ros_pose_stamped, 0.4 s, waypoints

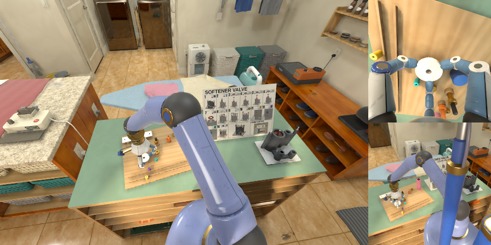R 483 285 28, 0 0 -100, 99 -11 0, 47, tips 0 -34 137, 27 15 133, -26 15 133. Base. Camera 20 141 750, 69 -9 -72, -13 -99 0
pose: {position: {x: 0.4829, y: 0.2855, z: 0.0282}, orientation: {x: 0.744, y: 0.669, z: -0.003, w: 0.001}}
gripper: {position: 0.0472}
thumb: {thumb_x: 0.0000, thumb_y: -0.0339, thumb_z: 0.1365}
index: {index_x: 0.0269, index_y: 0.0150, index_z: 0.1327}
middle: {middle_x: -0.0263, middle_y: 0.0146, middle_z: 0.1327}
base: {forward: 0.0000, left: 0.0000, turn_left: 0.000}

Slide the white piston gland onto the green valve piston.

pose: {position: {x: 0.4819, y: 0.2250, z: 0.0721}, orientation: {x: 0.744, y: 0.669, z: -0.005, w: -0.002}}
gripper: {position: 0.0323}
thumb: {thumb_x: 0.0000, thumb_y: -0.0272, thumb_z: 0.1327}
index: {index_x: 0.0194, index_y: 0.0108, index_z: 0.1294}
middle: {middle_x: -0.0177, middle_y: 0.0102, middle_z: 0.1291}
